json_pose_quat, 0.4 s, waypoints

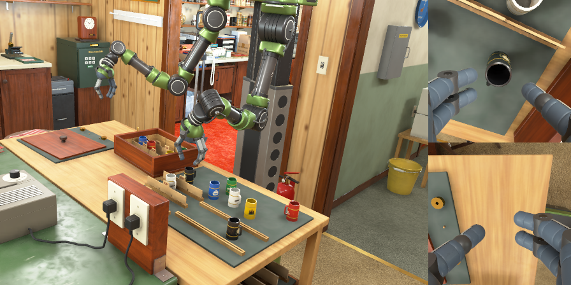R 555 -434 168, 0 0 -100, -96 -27 0, 30, tips 0 -24 146, 12 23 147, -12 23 147. L 525 313 107, 0 0 -100, 48 -88 0, 46, tips 0 32 146, 12 -31 147, -12 -31 147. Base. Camera 1301 1477 675, -57 -75 -34, -81 58 9
{"right": {"position": [0.555, -0.434, 0.168], "rotation": [0.000, 0.797, -0.604, 0.001], "gripper": 0.030, "thumb": [0.000, -0.024, 0.146], "index": [0.012, 0.023, 0.147], "middle": [-0.012, 0.023, 0.147]}, "left": {"position": [0.525, 0.313, 0.107], "rotation": [0.002, -0.969, -0.246, -0.001], "gripper": 0.046, "thumb": [0.000, 0.032, 0.146], "index": [0.012, -0.031, 0.147], "middle": [-0.012, -0.031, 0.147]}, "base": [0.000, 0.000, 0.000]}

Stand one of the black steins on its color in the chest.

{"right": {"position": [0.555, -0.433, 0.168]}, "left": {"position": [0.525, 0.313, 0.077], "rotation": [0.002, -0.969, -0.247, -0.001]}}
